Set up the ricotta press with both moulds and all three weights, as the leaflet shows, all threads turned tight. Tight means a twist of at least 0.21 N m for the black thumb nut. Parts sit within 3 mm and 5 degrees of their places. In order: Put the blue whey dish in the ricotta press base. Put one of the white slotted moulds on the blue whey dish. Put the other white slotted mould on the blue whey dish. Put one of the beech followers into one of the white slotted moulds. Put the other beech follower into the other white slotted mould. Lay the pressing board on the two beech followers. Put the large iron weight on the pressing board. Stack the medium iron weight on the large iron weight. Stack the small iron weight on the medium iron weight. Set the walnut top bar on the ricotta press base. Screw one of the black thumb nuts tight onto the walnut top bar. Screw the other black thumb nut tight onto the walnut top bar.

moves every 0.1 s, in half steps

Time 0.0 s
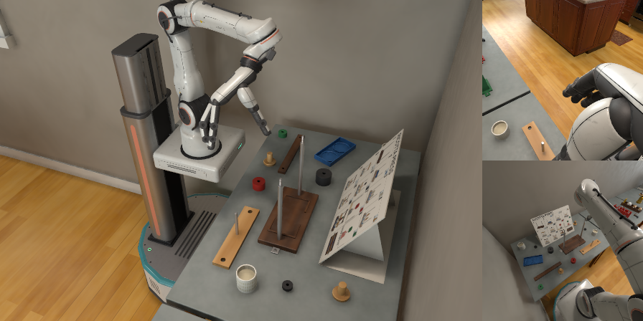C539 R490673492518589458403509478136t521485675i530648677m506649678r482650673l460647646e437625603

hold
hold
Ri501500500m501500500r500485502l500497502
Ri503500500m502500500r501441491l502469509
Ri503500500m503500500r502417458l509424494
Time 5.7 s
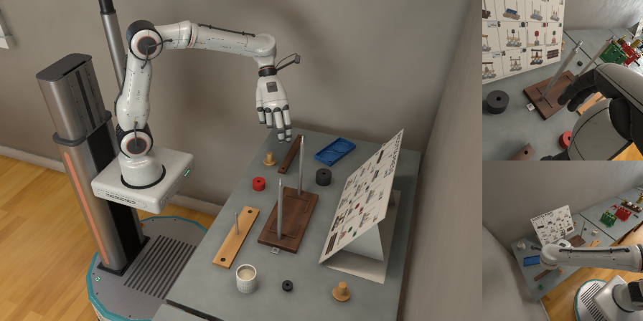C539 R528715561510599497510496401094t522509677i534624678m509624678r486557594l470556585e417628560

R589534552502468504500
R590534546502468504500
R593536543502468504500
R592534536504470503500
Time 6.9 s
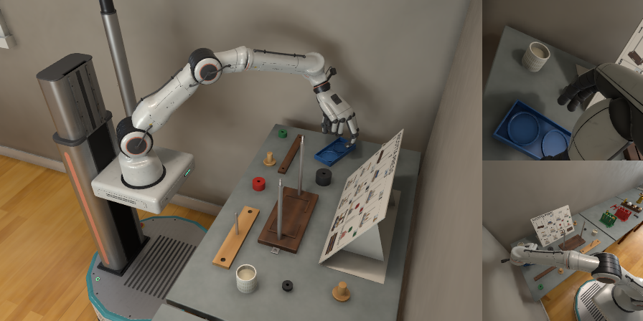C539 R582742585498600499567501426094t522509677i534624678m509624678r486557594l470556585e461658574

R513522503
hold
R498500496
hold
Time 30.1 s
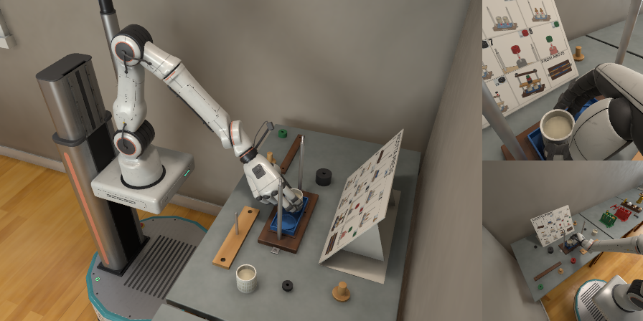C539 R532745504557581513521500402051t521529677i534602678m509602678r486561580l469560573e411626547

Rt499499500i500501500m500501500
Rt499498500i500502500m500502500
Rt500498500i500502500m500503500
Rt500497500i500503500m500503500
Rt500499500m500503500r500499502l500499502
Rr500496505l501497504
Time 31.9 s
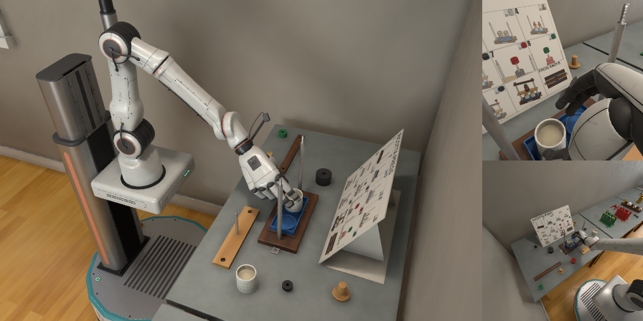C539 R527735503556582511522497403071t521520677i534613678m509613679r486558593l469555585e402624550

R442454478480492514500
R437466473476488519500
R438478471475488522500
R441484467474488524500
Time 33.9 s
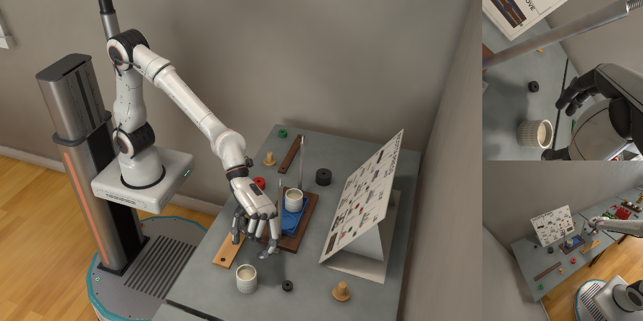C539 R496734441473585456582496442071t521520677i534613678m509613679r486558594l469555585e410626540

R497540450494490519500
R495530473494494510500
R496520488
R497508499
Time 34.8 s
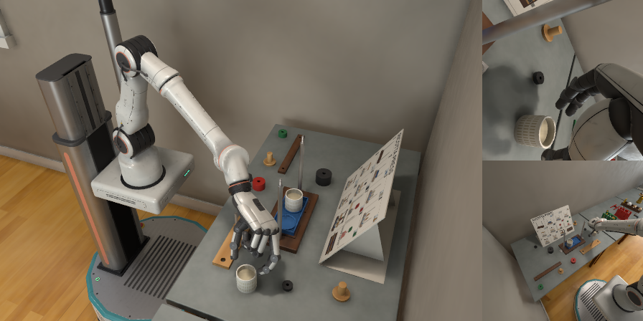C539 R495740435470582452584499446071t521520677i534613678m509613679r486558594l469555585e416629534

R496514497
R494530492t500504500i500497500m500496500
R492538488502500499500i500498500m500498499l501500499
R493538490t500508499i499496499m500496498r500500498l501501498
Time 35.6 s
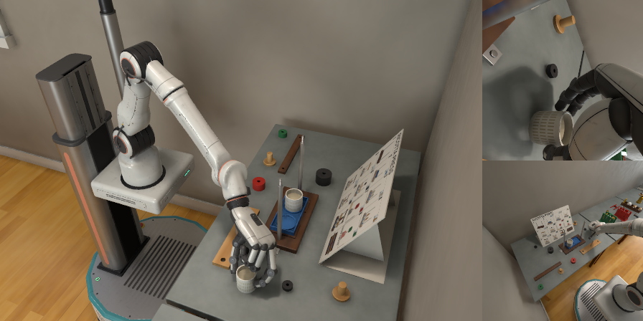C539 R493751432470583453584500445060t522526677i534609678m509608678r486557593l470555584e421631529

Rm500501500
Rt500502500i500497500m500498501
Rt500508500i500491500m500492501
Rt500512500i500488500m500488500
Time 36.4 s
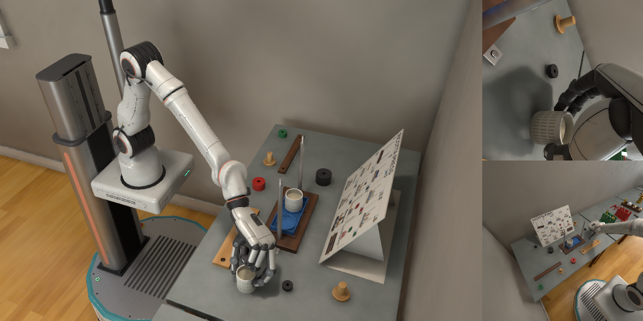C539 R493751432470583453584500446052t521530677i534603678m509603678r486557591l470556582e421631529

Rt501514497i499494498m500495498r500500496l501501496
Rt501515497i499490498m500492498r500500496l501501496
Rr500500496
Rm500492498r500501496l500501497
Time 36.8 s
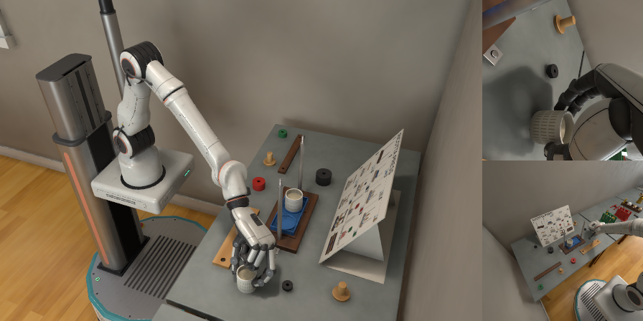C539 R493751432470583453584500446050t522530676i534603678m509602678r486557586l470557578e421631529

R498494501r499501496l500501497
R498480501
R498462505r499501496l500501497
R495440525498498501500
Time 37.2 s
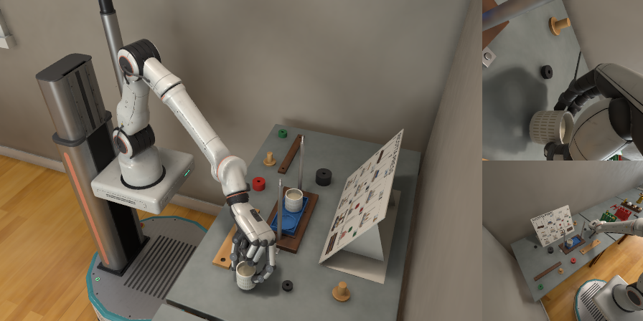C539 R493746433470583452584499446050t522530676i534603678m509602678r486558581l469558574e419630531

R491428549498496501500
R489426566498496501500r500502498l500501499
R488430578498494501500
R487436585500494500500
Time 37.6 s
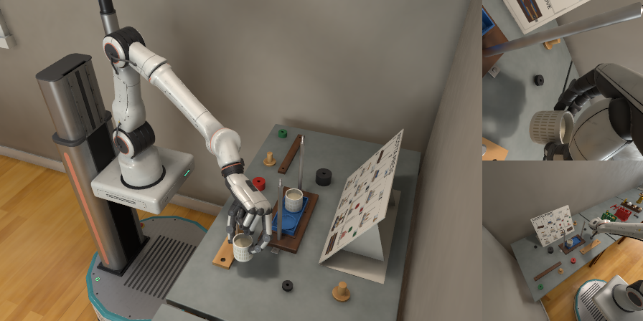C539 R491731448472581449586498450050t522530676i534603678m509602678r486560579l469560572e406625543

R489438590500494500500
R491444594499492503500
R495450592499490503500
R504462597501488502500
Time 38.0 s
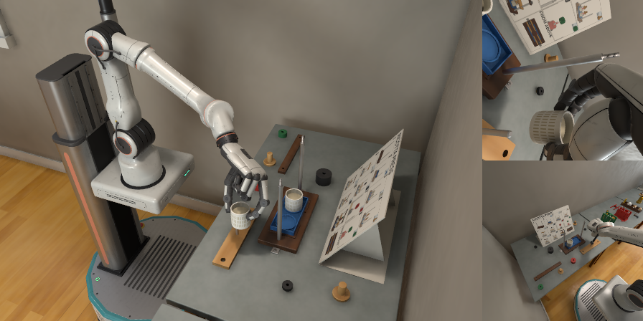C539 R490719468477580445590497457050t522530676i534603678m509602678r486560579l469560572e390624554

R515478600503488501500
R538504584504486503500
R564524569505484502500
R583540545506484504500
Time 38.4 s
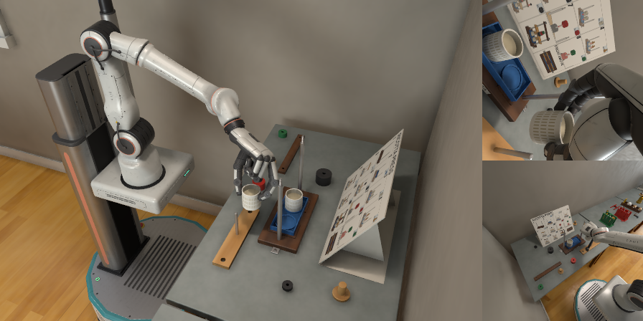C539 R500721485482581444594498467050t522530676i534603678m509602678r486560579l469560572e387624554

R590544527505486502500
R591548512504488500500
R590550506504488500500
R572550500504490498500
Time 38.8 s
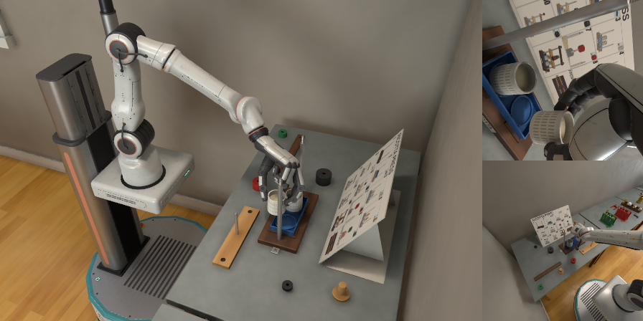C539 R518730488484582445597501474050t522530676i534603678m509602678r486560579l469560572e406625549

R555550497501490497500
R529538499501494497500
R509524500
hold
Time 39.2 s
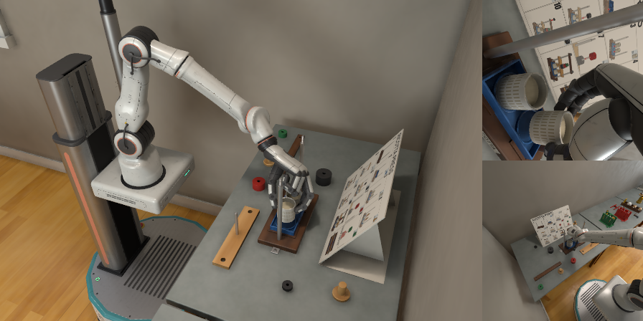C539 R525739488486582445597502478050t522530676i534603678m509602678r486560579l469560572e416627547

R497502499
hold
hold
R499508498502500499500
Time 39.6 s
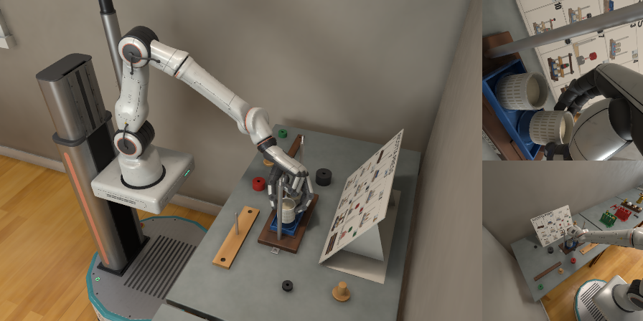C539 R525739488487583445598501478050t522530676i534603678m509602678r486560579l469560572e416627546

R499518498504500498500
R498522496
R499520498502500499500
R497518499
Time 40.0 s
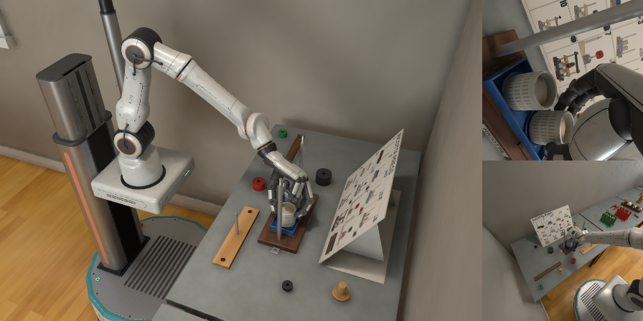C539 R526744487487584447598501478050t522530676i534603678m509602678r486560579l469560572e418628546

R497512499
R497504499
R498500501
hold
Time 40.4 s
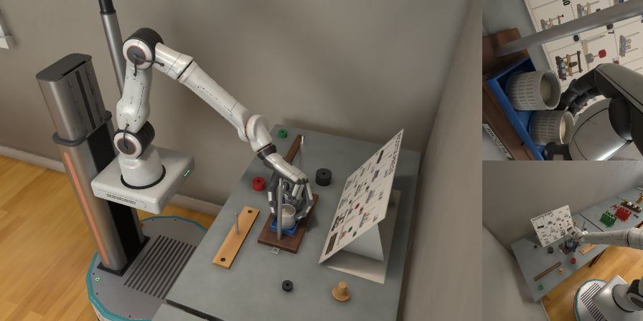C539 R526745487487584447598501478050t522530676i534603678m509602678r486560579l469560572e419628545

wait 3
Rt501508499i500495499m500496499
Rt499500500i500499500m500499500
Rt500499500i500501500m500501500
Rt500499500i500502500m500502500
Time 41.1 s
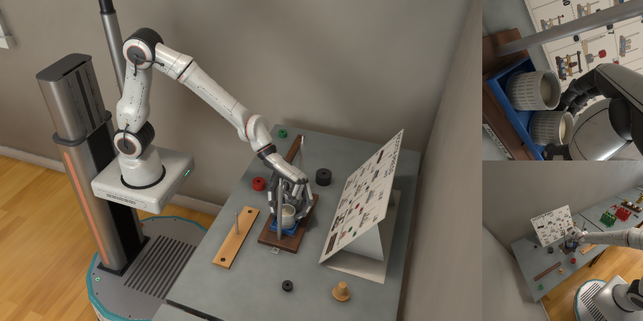C539 R526745487487584447598501478054t522528677i534604678m509603678r486560579l469560572e419628545

Rt500499500i500503500m500503500
Rt500498500i500503500m500503500
Rt500497500m500503500
Rt500498500r500499502l500499502
Ri500501500r500496504l500500504
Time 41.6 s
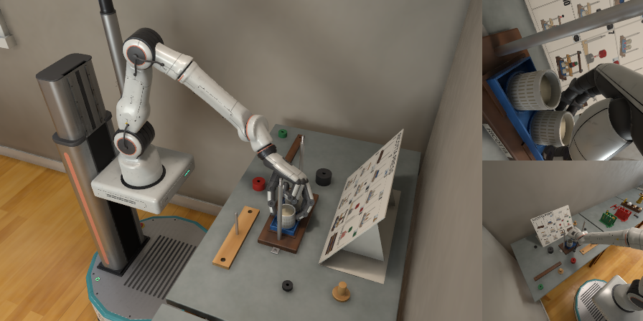C539 R526746487487584447598501478060t521525677i534607678m509607678r486560580l468559573e419628545

Rm500501500r500498509l500498505
Rr500499506l502497508
Rr500500504
Rr500500503l501500503
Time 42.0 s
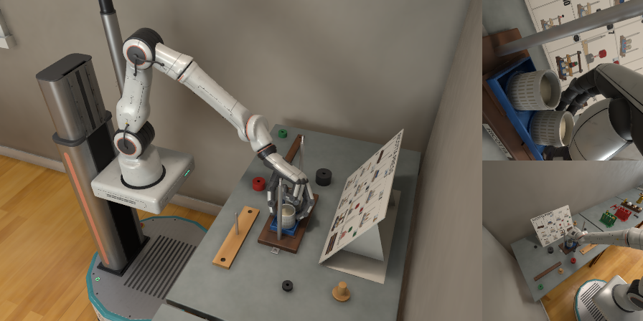C539 R526746487487584447598501478061t521525677i534608678m509608678r486557588l469556580e419628545

Rr500500503l500500503
Rr500500503
R499490503t500495500i500505500m500505500r500500503
R501474506r500500503l501499501
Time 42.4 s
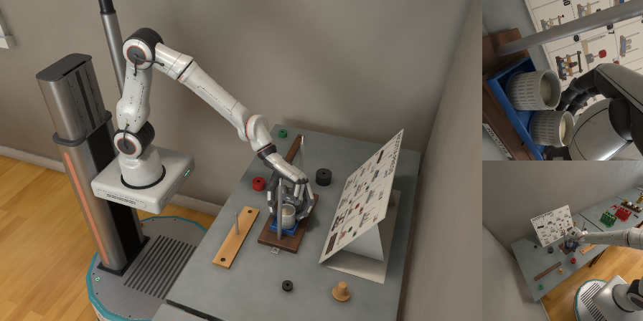C539 R526745487487584447598501478063t521524677i534609678m509609678r486557592l469556584e419628545

R504454507501500497500
R509436504503502492500t500498500
R518428491506504486500t500508500i500494500m500494500
R529434472509508478500t500513500i500488500m500488500
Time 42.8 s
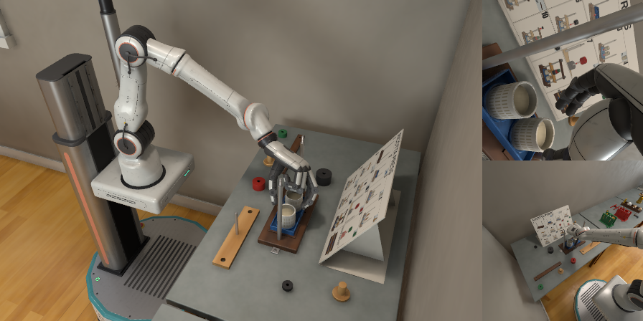C539 R529732488492586449597495477068t521522677i534611678m509611678r486557594l470555585e413626547

R534444456510510470500t500512500i500488500m500488500
R537450448511510468500t500510500i500489500m500489500
R534456447512510467500t500502500i499498500m500499500
R531458446512510467500t500499500i500498500m500498500
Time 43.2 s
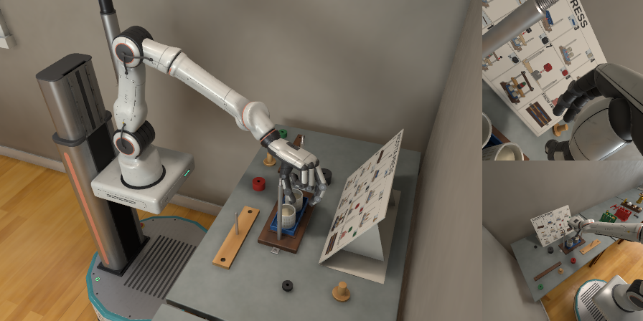C539 R537722478508590457592476468041t521535677i534597678m509598678r486557594l470555585e412626545

R529460443513510469500t500503500i500498500m500497500
R527466442516510470500t500505499i500496499m500496499r500500499l500500499
R524468436519512470500t500502500i500498500m500498500r499500500l500501500
R520472436520512472500t500502500i500498500m500499500r499500500l500500499
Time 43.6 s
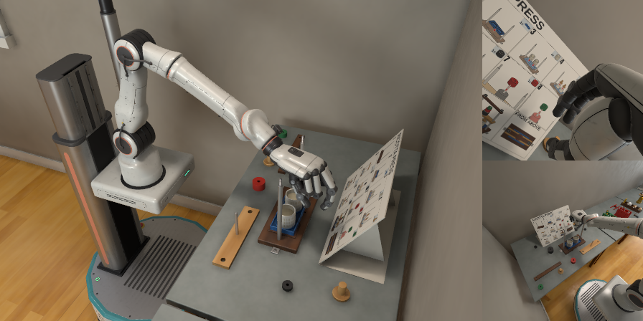C539 R544715467523591466583463459036t522538676i534595678m509595678r486557593l470555584e415627541

R515474432522510473500t500506499i499497500m500497499r500500497l500500498
R509484433524510477500t500501500i500501500m500500501r501500500l501500500
R505492430526510480500i500501500m500501500
R505504430529512483500r500500502l500500502
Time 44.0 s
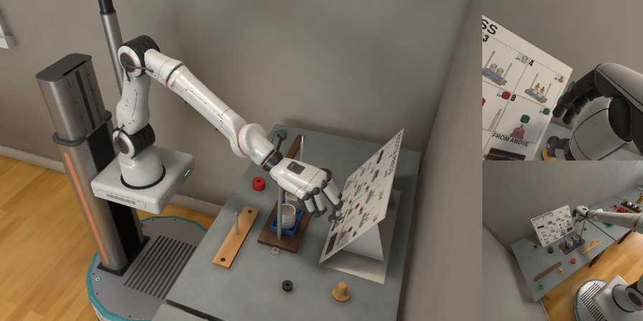C539 R548713452539590482571458443034t521540676i534595678m509595678r486557593l470556584e419630534

R504516433531512487500t500498500l500500501
R504526437530512489500
R506532436531514491500
R507536438531514491500
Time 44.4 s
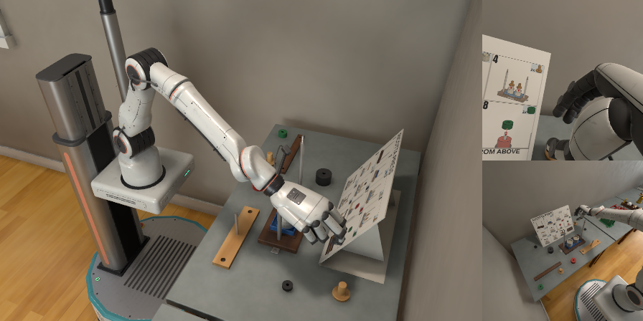C539 R550718440545589498563467430036t521538676i534595678m509595678r486557594l470556585e426635523

R506540441532514493500
R505544444530514494500
R508548445530514494500
R510552448530514494500
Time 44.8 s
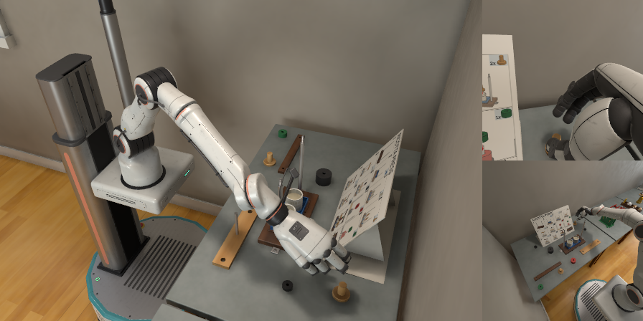C539 R552729427550585518554486417036t521538676i534595678m509595678r486557594l470556585e433645510

R509552455527514495500
R512554465521512496500
R510544479513510498500
R506530495
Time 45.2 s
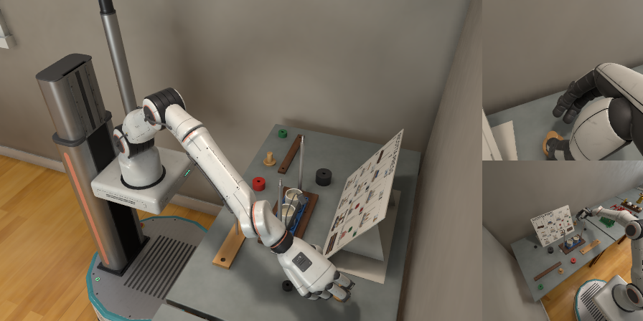C539 R555741419553580528546501411036t521538676i534595678m509595678r486557594l470556585e438655501

R504512503499502498500
hold
hold
hold
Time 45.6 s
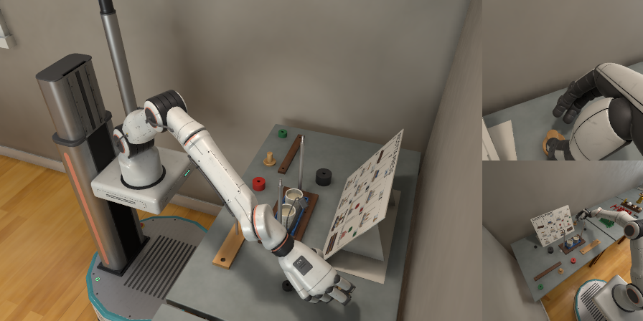C539 R555742419554580528546500411036t521538676i534595678m509595678r486557594l470556585e438656501

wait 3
R499496503
hold
R499498503
hold
hold
R502510504
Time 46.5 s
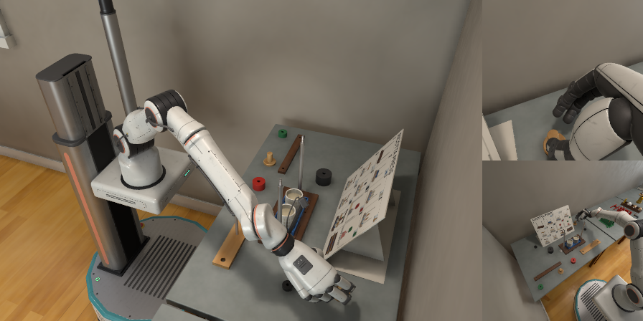C539 R555743419554580527546500411036t521538676i534595678m509595678r486557594l470556585e438655501

R505524506t500502500i500498500m500498500
R509532509t500504500i500495500m500496500
R508532507t500504500i500496500m500496500
R507526505500500500500t500501500i500499500m500500501
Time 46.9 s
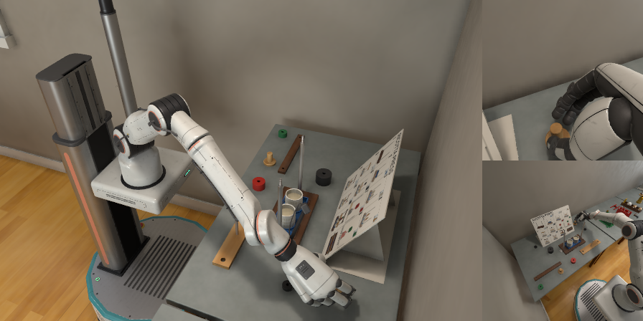C539 R557749420554580528546500411029t521541676i534591678m509592678r486557594l470556585e440658500

R504518504t500505499i500498499m500498499r500500498l500500498
Rt500499500i500499500m500499500r500501500l501500500
R499500503t500504499i500497500m500497499r500500499l500500499
Rt501508498i499496499m500496499r500500496l500500496
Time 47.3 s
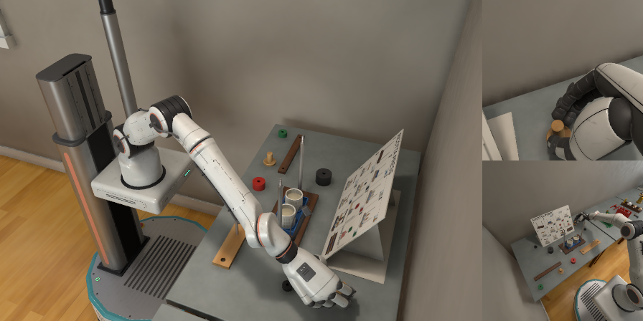C539 R558752421554580528546500411024t522544676i534588678m509590677r486557593l470556584e441659499

Rt500500501i500499500m500499500r500500501l500500501
Rt499500502i500497501m500497501
Rt499494502i501503501m500497501
Rm500496500
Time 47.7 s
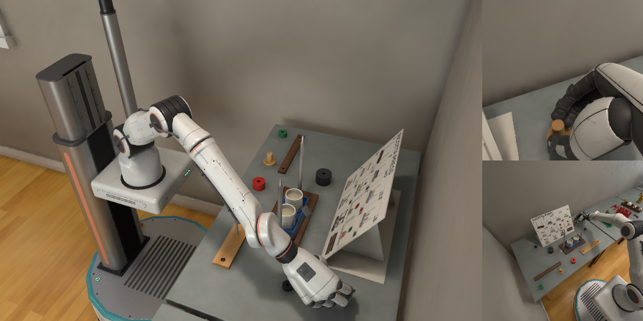C539 R558752421554580528546500411021t521544677i534587678m509587678r486557594l470556585e441659499

Rm500495500
Ri500501500m500495500
Rm500495500
Rm500495500
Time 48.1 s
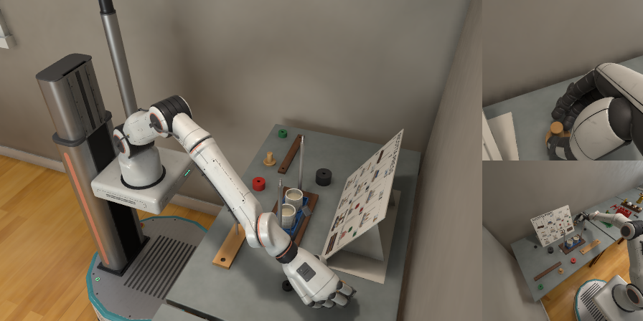C539 R558752421554580528546500411022t521541677i534590678m509580678r486557594l470556585e441659499

Rm500495500
Rt500503500i500499500m500499500
Rt501509498i499497499m500499499r500500498l500500498
Rt501511497i499496499m500499498r500500496l501500496
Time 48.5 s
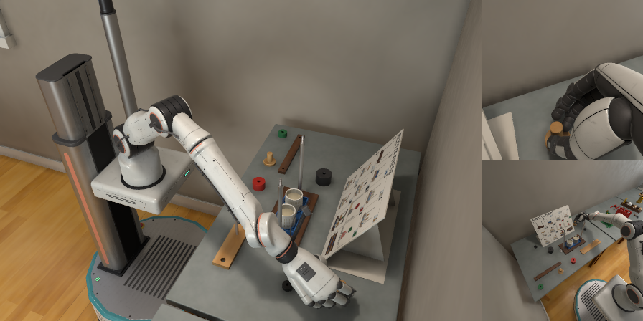C539 R558752421554580528546500411018t522544677i533588678m509580678r486557593l470556584e441659499

Rm500497498r500500496
Rt500505499i500497500m499495498r500500496l501501496
Rt500504499i500496499m499494498r500500496l501501496
Rt500506499i500496499r500500496
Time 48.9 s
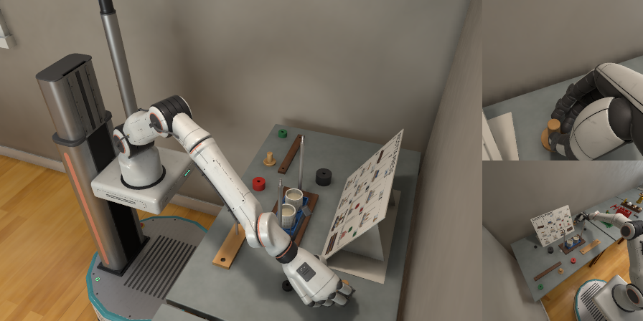C539 R558752421554580528546500411012t522548676i533586677m508576677r486557587l470557579e441659499

Rt500507499i499496499r500501496l500501497
R499494503t500508498i499496499r500501496l500501497
R499480503t500509498i499495499m500496499r499501496l500501497
R497458504i499494498r499501496l500501497
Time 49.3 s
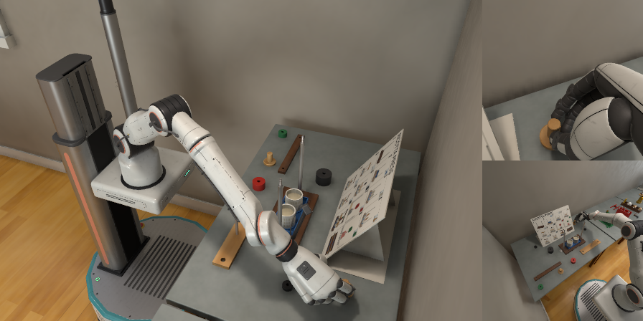C539 R558749421554580528546500411008t520550676i533586678m508573676r486558583l470558575e441659500

R488430513499504503500t501508498i499493498l500501497
R480410523498506505500t501508498i499492498m500499500r500502498l500501498
R474402538497508508500t502510497i499491497m500498499
R470404547498510510500t502511497r500502499
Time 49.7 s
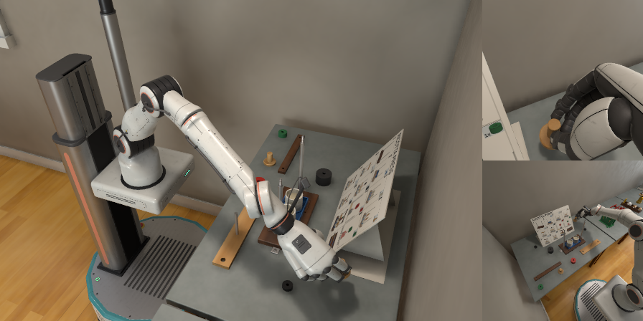C539 R554733425553581524541501409007t520550676i534585678m508572676r486560580l469559573e435648508

R473408558497512508500t503512497i498490497
R481414570499512507500m500499500
R493424584499510507500
R501434591499510507500i498489497
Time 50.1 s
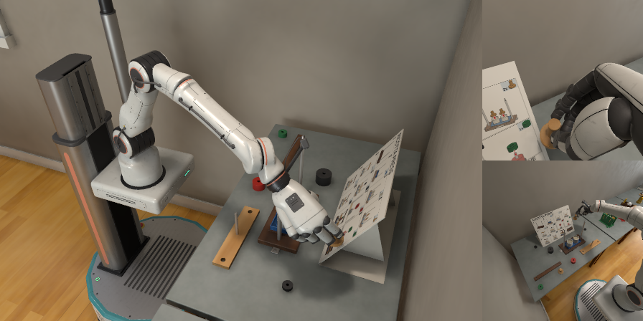C539 R550715439551584518532501405005t519551676i533586678m508570675r486560580l469559572e427636523

R506440597500510504500
R510448600500512504500
R510456605498512505500t504512497i498488496m500500501
R510460609497512504500
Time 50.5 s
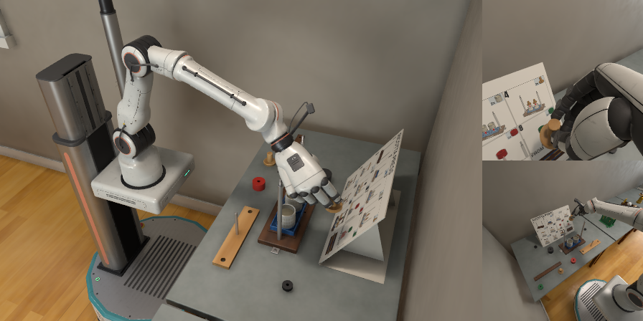C539 R552703464550586511522500402005t519551676i534585678m508570676r486560580l469559572e421630536

R503472608499514503500
R495486610498516501500
R479506609497520499500
R464526601497520499500
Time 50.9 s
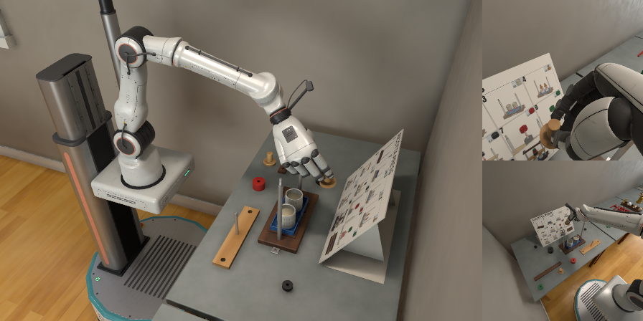C539 R549701486552586501507497400005t519551676i534585678m508570676r486560580l469559572e414627545

R449548586499520498500t505512497i498487496
R439564571500520496500
R437574556500518496500m500497499
R438578549500516496500
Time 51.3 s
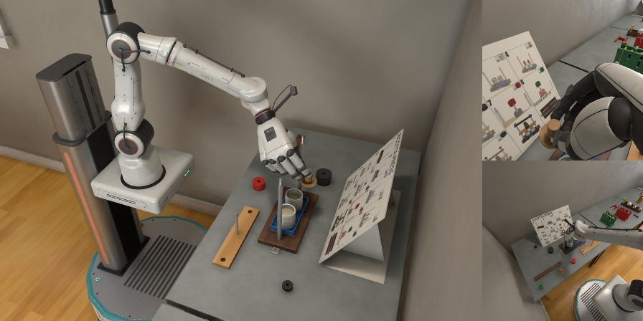C539 R537715500555583492492495400004t519551676i534585678m508568676r486560580l469559572e407625550

R447574538501512497500
R458568528502508499500
R476550514502506499500
R489532505t506510497i498489496m500501499r499501499
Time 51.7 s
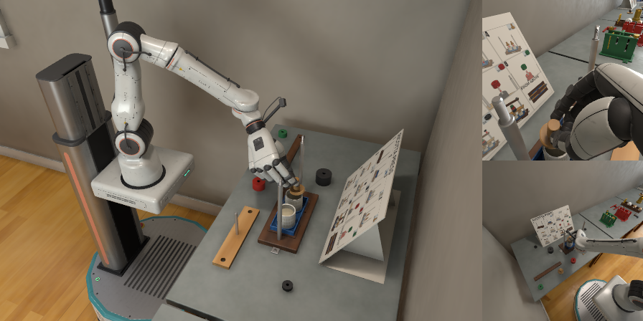C539 R530728505557582488486496401004t519551676i534584678m508568675r486561580l469559572e407625551

R497512499t506512496i498488496m500500499
Rt506507498i498492497m500502500
R497500499t504505499i498494498m500503502
hold
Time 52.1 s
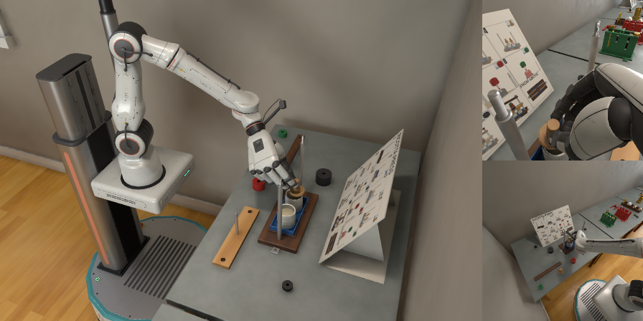C539 R530729505556582489486496401006t522549677i534585678m508569675r485561579l469559572e408625551

R497498499501500502500r500500501
R499498498504500503500
R499498498505500506500
R498498496507500510500
